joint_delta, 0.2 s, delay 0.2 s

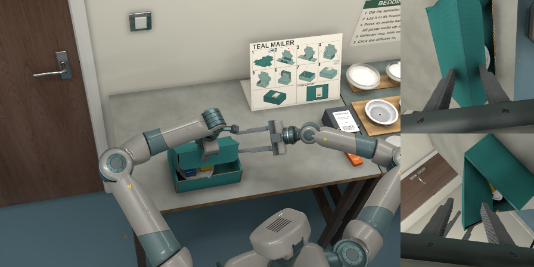R joints 98 54 -98 113 -51 23 -82, 627 -73 162, 29 89 -36, -77 -1 -64, 57. L joints 115 27 -94 105 99 -89 -11, 602 82 175, 25 2 -97, -97 -2 -25, 50. Torso joints 523. Base. Camera -414 402 1623, 60 -18 -78, -23 -97 5

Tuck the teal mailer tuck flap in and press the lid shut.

R430648595434618678318503 L488516436749227539751499 T501 B500500500
